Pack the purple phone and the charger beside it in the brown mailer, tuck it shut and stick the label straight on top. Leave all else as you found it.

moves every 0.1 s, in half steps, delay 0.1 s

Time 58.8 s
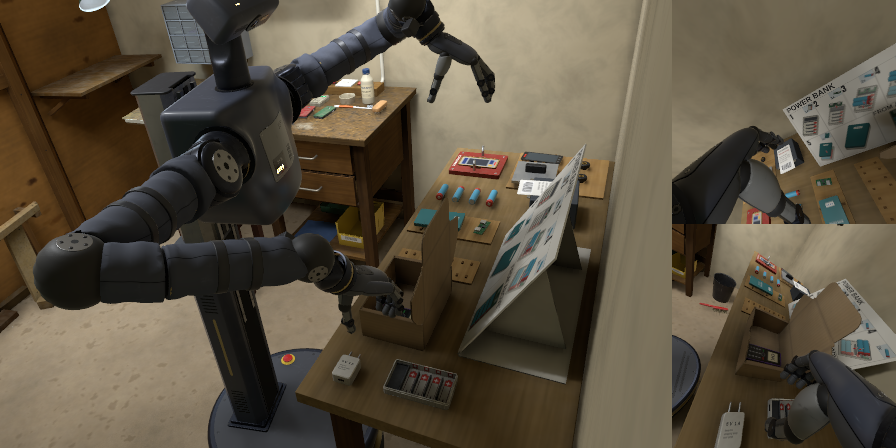C532 R495664428500600500578500563057t515510624i521583626m504583626r487583621l472585609e408593381 L555604526500600500403500525096t515512623i521394624m504394625r487393622l472396602e527582609

hold
hold
hold
R500500500 B499500499
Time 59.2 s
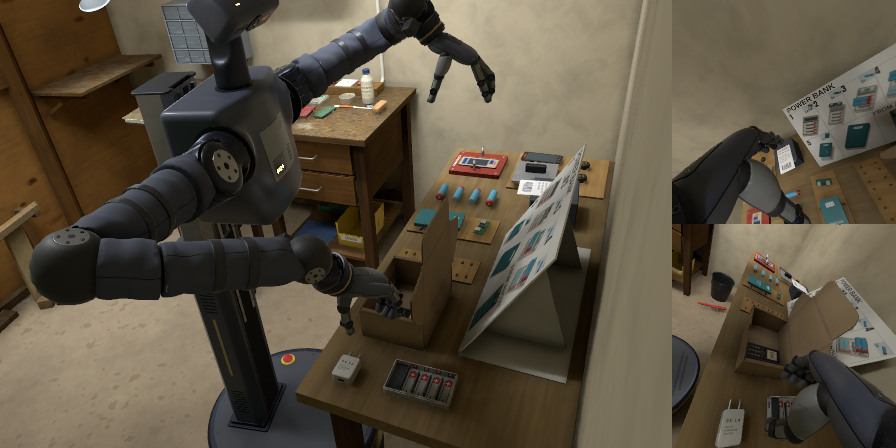C532 R495664427500600500578500562057t515510624i521583626m504583626r487583621l472585609e408591382 L555604526500600500403500525096t515512623i521394624m504394625r487393622l472396602e527582609

B492500495
B478500487
B463501475
L486494502 B452502463
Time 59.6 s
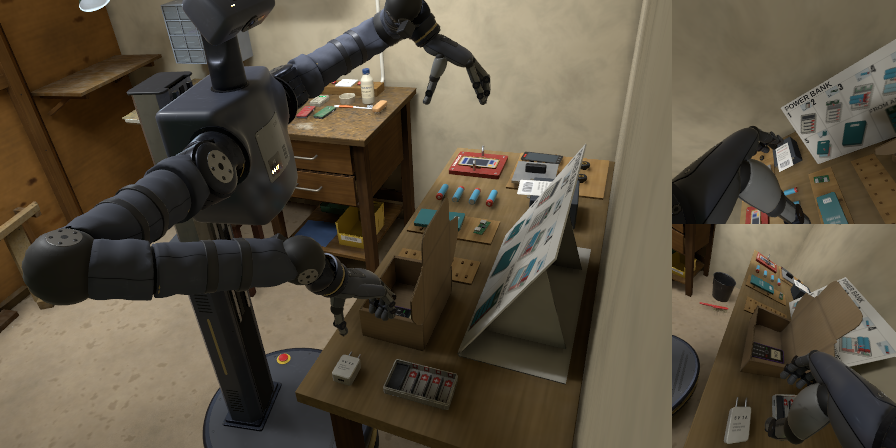C532 R489665428499600500579500562057t515510624i521583626m504583626r487583621l472585609e403591383 L551605526499600500403499526096t515512623i521394624m504394625r487393622l472396602e524582610

R487496499 B445503460
B444503461
B448503465
B456502471
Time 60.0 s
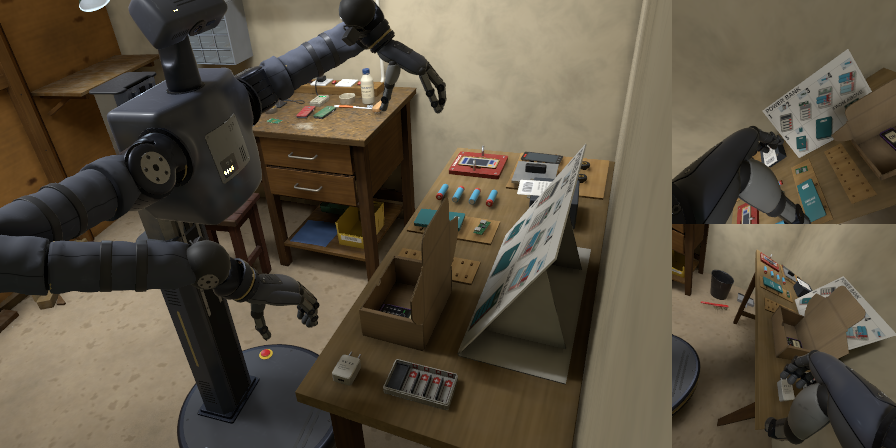C532 R454664428500600500585500553057t515510624i521583626m504583626r487583621l472585609e367591393 L525604519500600500407500536096t515512623i521394624m504394625r487393622l472396602e511582605

B468502480
B483502489
R508502497 L508502497
hold
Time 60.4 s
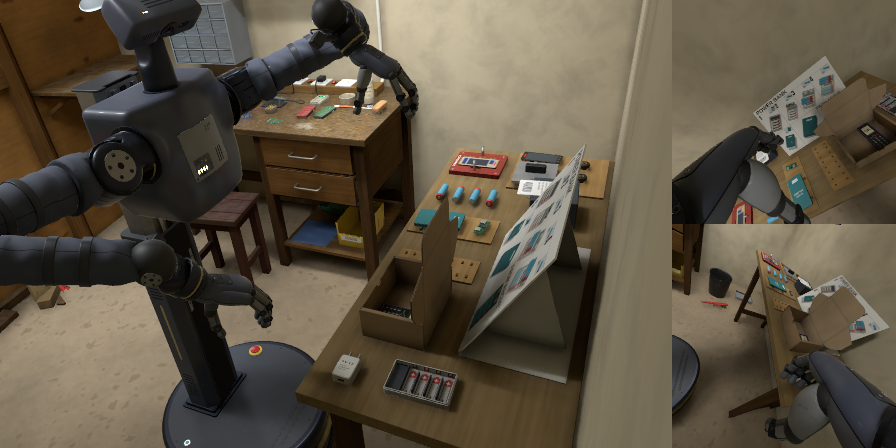C532 R437664430501600500588499548057t515510624i521583626m504583626r487583621l472585609e345591401 L513604517501600500409501541096t515512623i521394624m504394625r487393622l472396602e502582603

hold
L499500503
hold
hold
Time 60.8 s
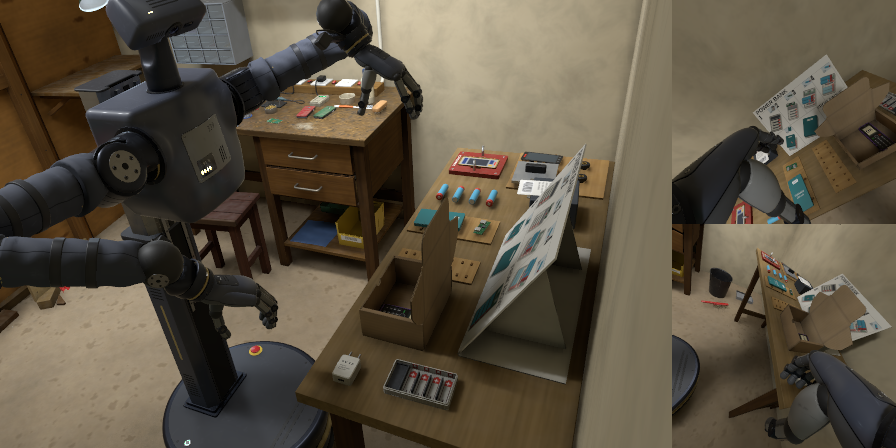C532 R439664430500600500588500548057t515510624i521583626m504583626r487583621l472585609e346591400 L515604517500600500409500541096t515512623i521394624m504394625r487393622l472396602e502582604

hold
hold
hold
R502500499500502500500i500501500m500501500r500501500l500501500 B500500500
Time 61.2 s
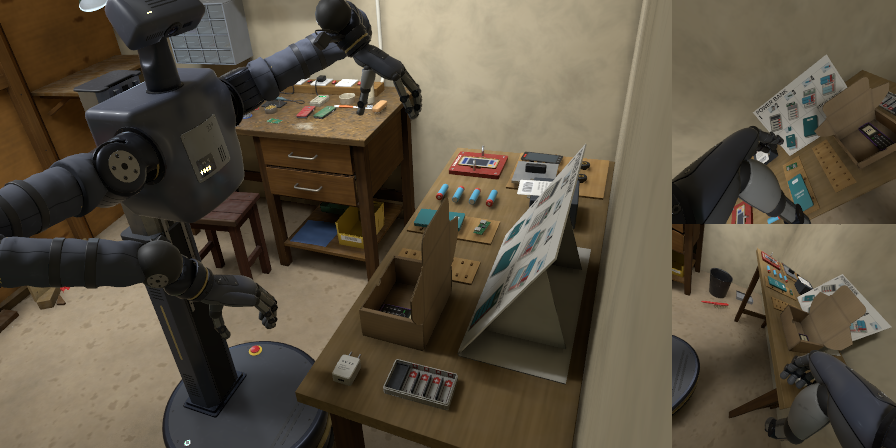C532 R439664430500600500588500548057t515510624i521583626m504583626r487583621l472585609e346591400 L515604517500600500409500541096t515512623i521394624m504394625r487393622l472396602e502582604

R521504492500508500500t500497500i500503500m500504500r500504500l501501501
R545510481498518501500
R566516470498526501500l500502500
R579520464497532499500i500501500
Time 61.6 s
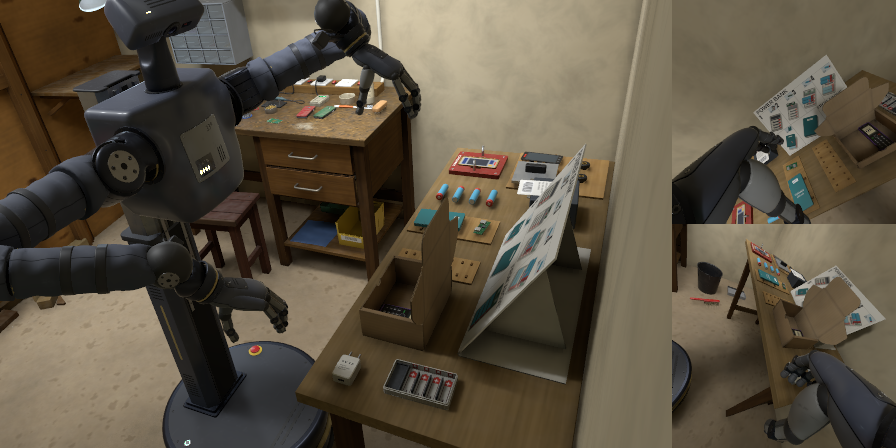C532 R446666427500600499592501540063t515508624i521585626m504586626r487586621l473587610e348598398 L515604518500600500409500541096t515512623i521394624m504394625r487393622l472396602e502582604

R581524460496540498500
R577526458494546499500
R566526462494548499500
R557526471496548500500
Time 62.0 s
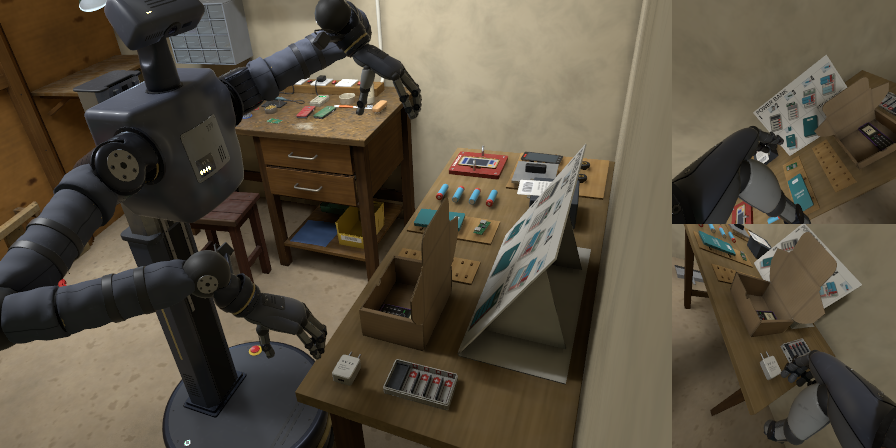C532 R463671418499600497599501510064t515508624i521586626m504587626r487587621l472588609e360620396 L515604517500600500409500541096t515512623i521394624m504394625r487393622l472396602e502582604

R555528489496548500500
R556526509494546499500
R555524527494540499500
R550520537496534500500
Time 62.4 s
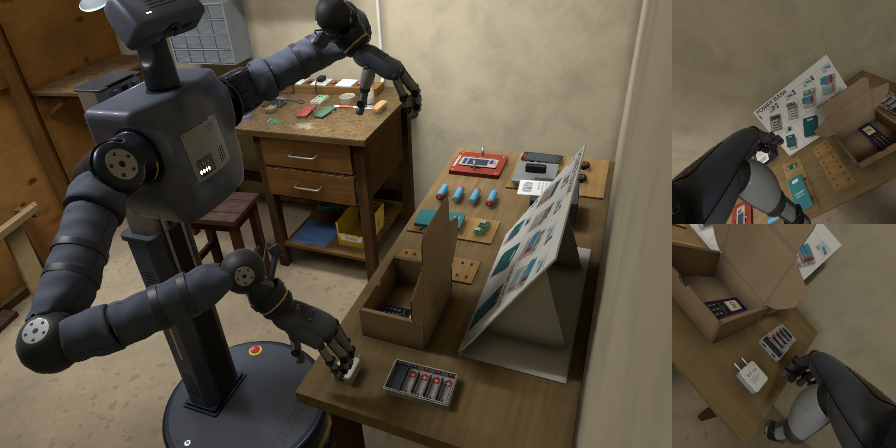C532 R475677417498600495597501475064t515508624i521586626m504587626r487587621l472589609e374636398 L515604517500600500409500541096t515512623i521394624m504394625r487393622l472396602e502582604

R541514538497528499500
R532508532497520499500
R516506518497510499500
hold
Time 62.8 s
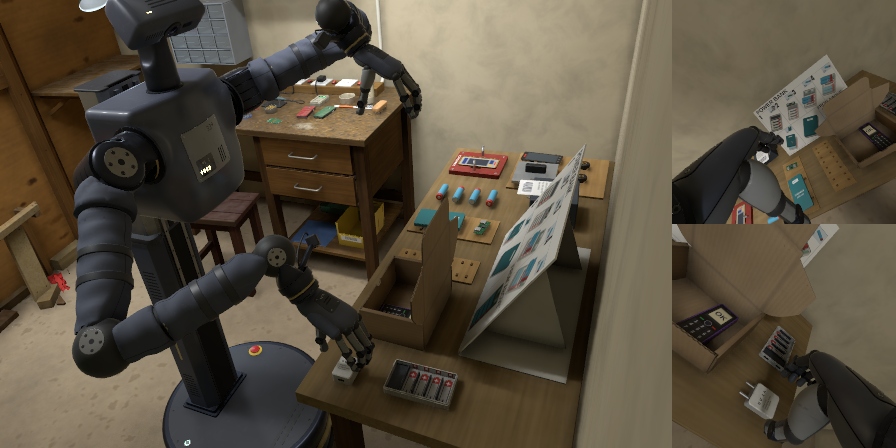C532 R483680424497600494590500457064t515508624i521586626m504587626r487587621l472589609e389647405 L515604518500600500409500541096t515512623i521394624m504394625r487393622l472396602e502582604

R498500501500500500500
hold
R500502500t500504500i500497500m500496500r500496500l500497500
R500514496t500505500i500496500m500495500r500495500l500496500
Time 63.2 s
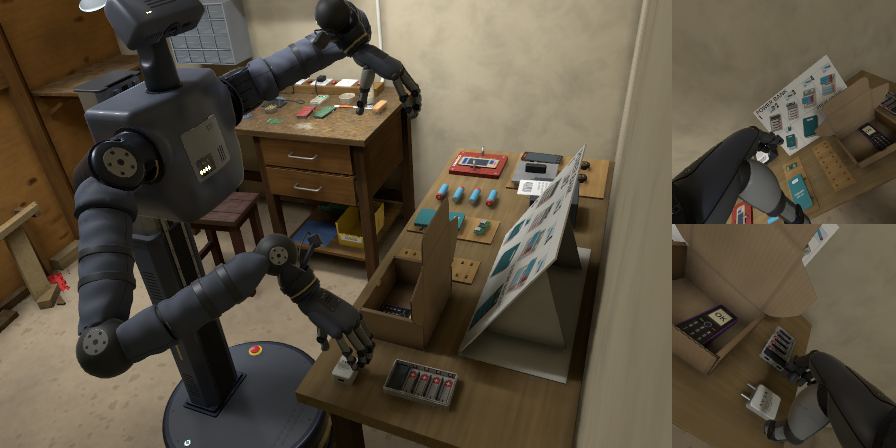C532 R483680424497600494590500457064t515508624i521586626m504587626r487587621l472588609e390648405 L515604517500600500409500541096t515512623i521394624m504394625r487393622l472396602e502582604

R497530492i500496500m500495500r500495500l500496500
R496538493t500504500i500495500m500495500r500495500l500497500
R497540495t500504500i500495500m500494500r500495500l500496500
R499534498i500495500m500494500r500495500e494504502
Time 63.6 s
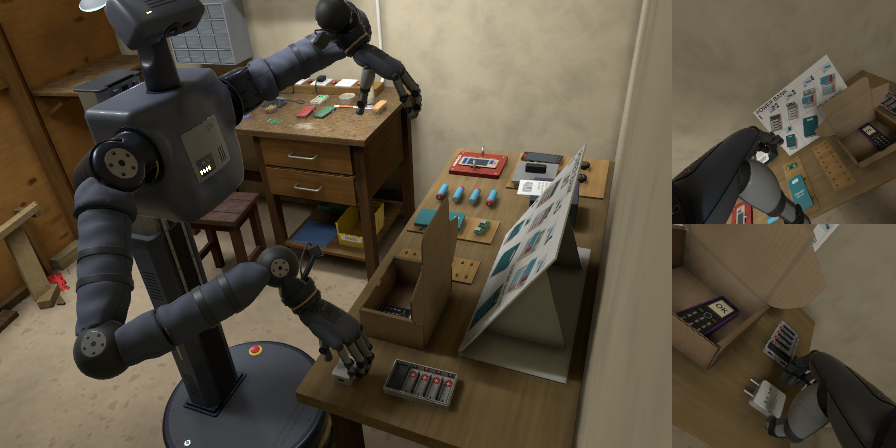C532 R483687423497600494590500457052t515513624i521580626m504580626r487580621l472583610e388649406 L515604517500600500409500541096t515512623i521394624m504394625r487393622l472396602e502582604

R500528500t500504500i500495500m500494500r500495500l500497500
R500514500t499504500i500495500m500494500r500495500l500497500
Rt499504500i500494500m500494500r500495500l500496500
Rt500504500i500494500m500494500r500495500
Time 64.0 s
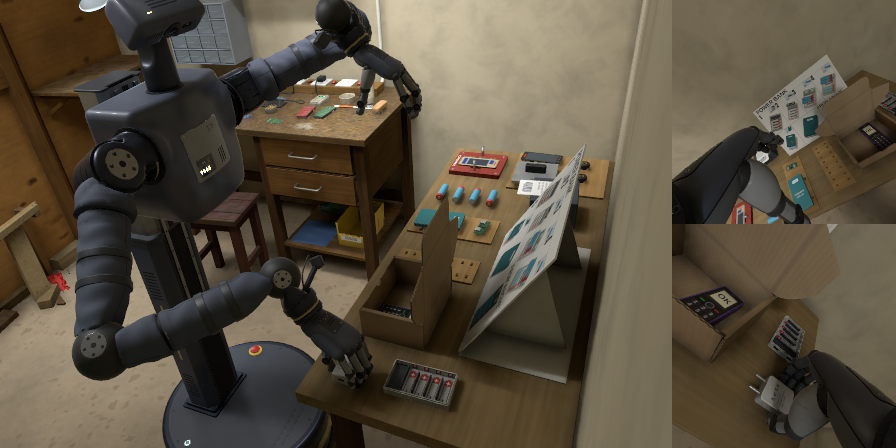C532 R483691423497600494590500457041t515518625i521574626m504572626r487574621l472579610e387650406 L515604518500600500409500541096t515512623i521394624m504394625r487393622l472396602e502582604

Rt500505500i500494500m500494500r500495500l500497500
Rt500500499i500494500m500499500r500495500l500496500
Rt500502499i500499499m500498499r500494500l500495500
Rt501509499i500497499m500497499r500494500l500490500
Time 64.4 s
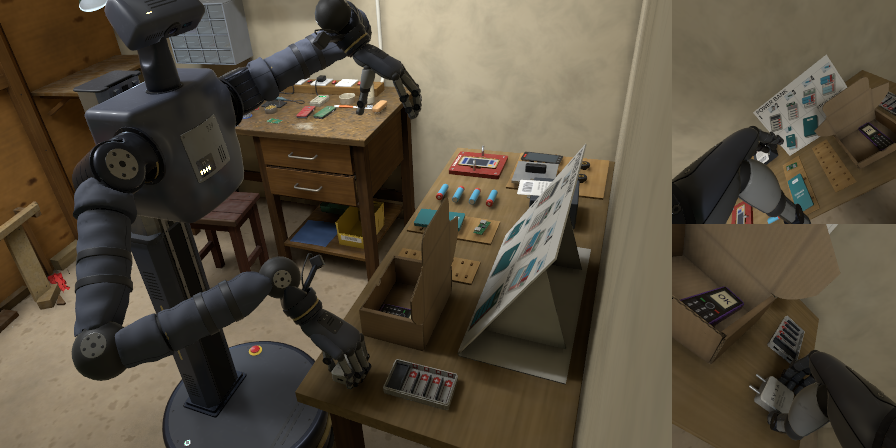C532 R483691423497600494590500457036t515518624i521568626m504569626r487568621l472574610e387650406 L515604518500600500409500541096t515512623i521394624m504394625r487393622l472396602e502582604

Rt501517497i500494498m500495498
Rt501520496i500491498m500495498
Rt501518496m500494498
R500496500i500490498m501493498l500499500 L502504499t500496501i500504501m500504500r500504500l500503502
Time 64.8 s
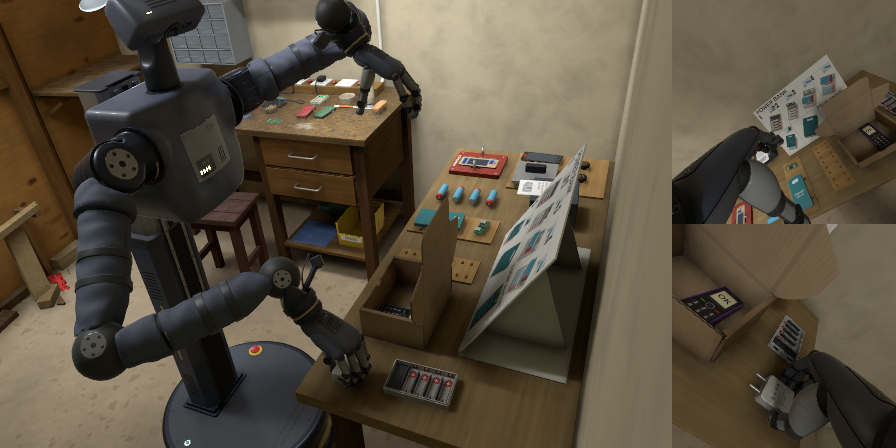C532 R483691423497600494590500457033t515521624i521569625m504569626r487563621l472565610e387650406 L515604518500600500409500541096t515512623i521394624m504394625r487393622l472396602e502582604

R501478502 L512520492499506498500t500489501i500512501m500512500r500512500l500509505
R503456505500498500500 L523540488498510497500i500513501m500512500r500512500
R514438517500492500500 L535558485496514493500t500487500i500512500m500512500r500512500l501509504
R527428535501486502500 L544570479495518492500t500488500i500511500m500512500r500512500l501510503
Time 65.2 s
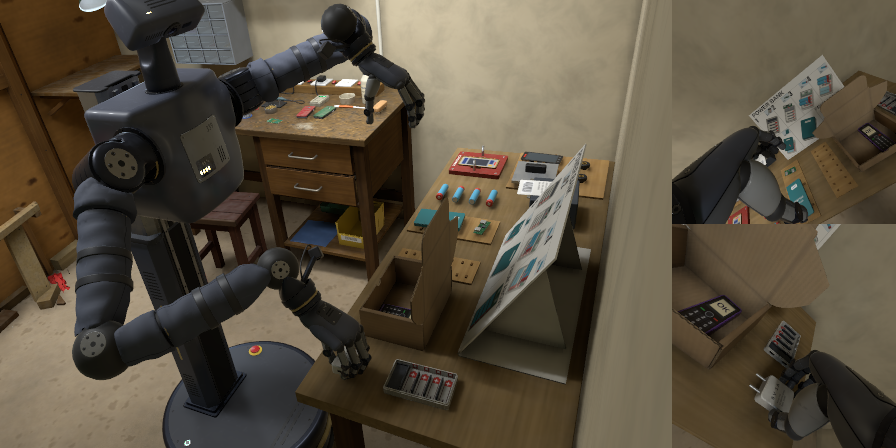C532 R483685424497600494591500458033t515521624i522569626m504569626r487563621l472565610e388649406 L518610515502600499411502546080t515502624i521407626m504405625r488405622l472404607e503585604

R541426557501478502500 L548580474495520492500t500487500i500511500m500512500r500512500l500510502
R553432575500470500500 L551584472495520492500t500486500i500511500m500512500r500512500l500512501e503544508
R563454591500464500500 L549578476495520492500t500488500i500511500m500512500r500512500l500512500
R570476598500460500500 L539566480494518494500t500490500i500507500m500511500r500510500l500510500
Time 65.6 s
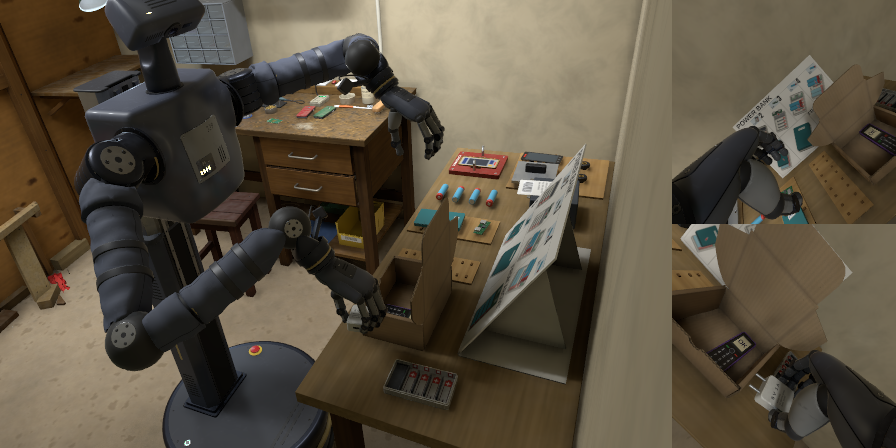C532 R493670437498600494597500476033t515521624i522569626m504569626r487563621l472565610e401647407 L529627509507600495419509558050t515486624i521421626m504420625r488420622l472418609e504595606

R572496601500458500500 L531552485494514494500t500498500i500506500m500505500r500505500l500505500
R569506601500460500500e576498544 L523538488497510495500t500498500m500503500r500503500l500503500
R563508591502464499500 L512522492t500500499
R554504577502468499500 Lt500493499i500504499m500503499l500501500
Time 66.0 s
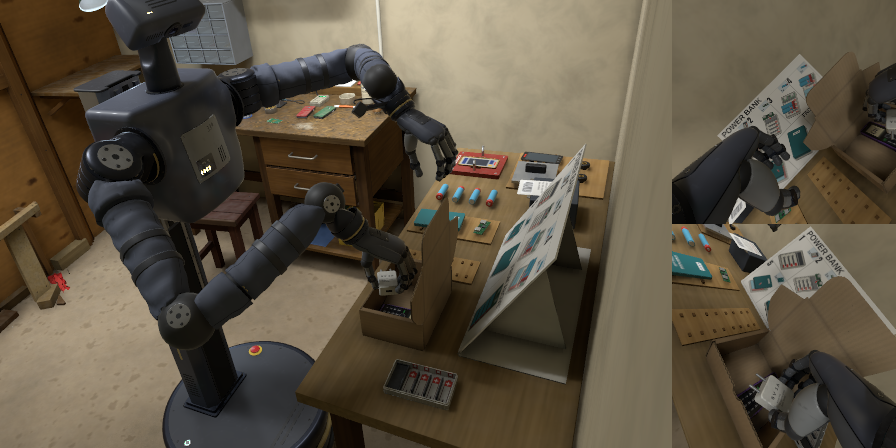C532 R509669459499600493600501506033t515521624i522569626m505569626r487563621l472565610e420647416 L536638506510599491426513566037t515480624i521428626m504428625r488427622l472426609e504602607

R542502561501476497500 Lt500499500i500502500m500501500
R531500544501482497500 Lt500494499i500504499m500502499
R517500523 Lt500501500i500498500m500499500
R504500507500498500500 Li500498500
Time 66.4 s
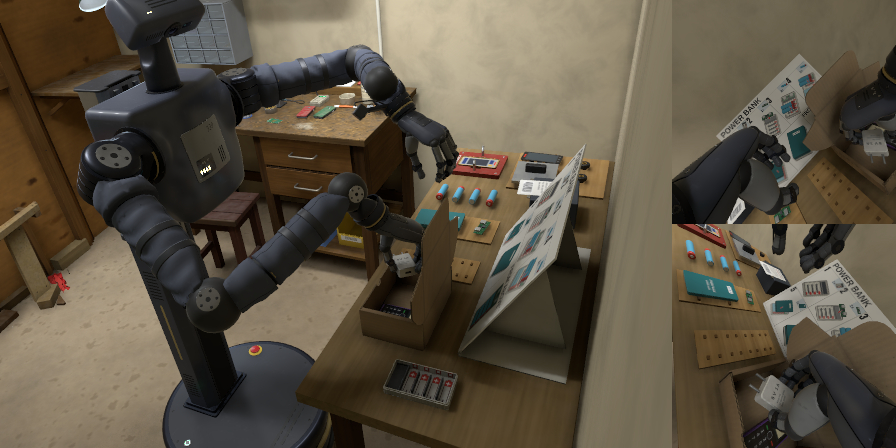C532 R518670471501600493597500523033t515521624i522569626m505569626r487563621l472565610e431646424 L536638506510599491426514566030t515475624i521431625m504430625r488428622l472426609e504603607

Lt500503501
hold
hold
R500512496500498500500
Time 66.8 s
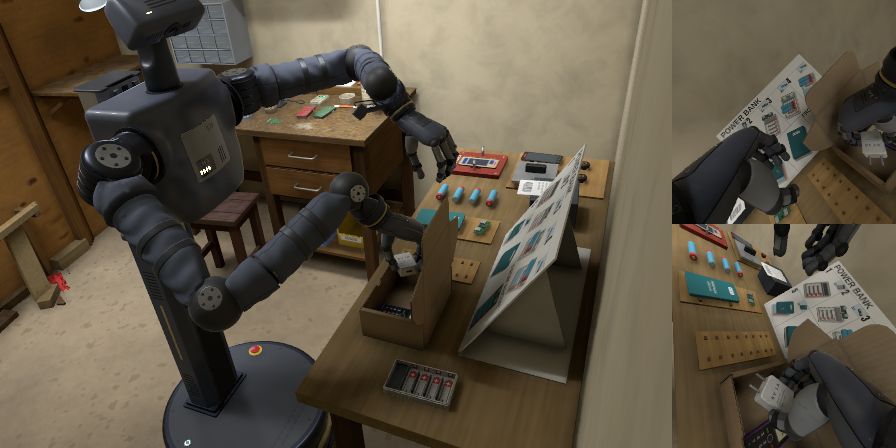C532 R518670472501600493597500523033t515521624i522569626m505569626r487563621l472565610e431646425 L536638506510599491426514565034t515478624i521429625m504429625r488428622l472426609e504603607

R498528494
R497540495500498500500
R498546497
R499550498
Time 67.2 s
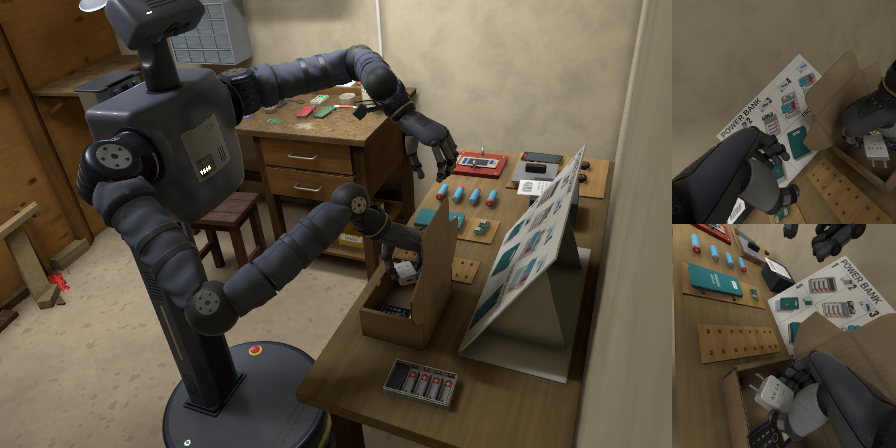C532 R517676471501600493597500525033t515521624i522569626m505569626r487563621l472565610e429648425 L536638506510599491426514565034t515478624i521429625m504429625r488428622l472426609e504603607

R500550500
R500544500
R498536501
R500528500t502517496i499489497
